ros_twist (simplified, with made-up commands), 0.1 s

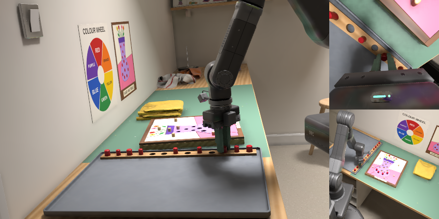R 439 -101 30, 0 1 -100, -88 -47 0, 17. Base. Camera 733 960 420, -12 -97 -23, -98 14 -10

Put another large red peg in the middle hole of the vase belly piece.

twist: {linear: {x: 0.000, y: 0.003, z: 0.031}, angular: {x: 0.00, y: 0.02, z: 0.00}}
gripper: {position: 0.010}
cmd_vel: {linear: {x: 0.000, y: 0.000}, angular: {z: 0.00}}
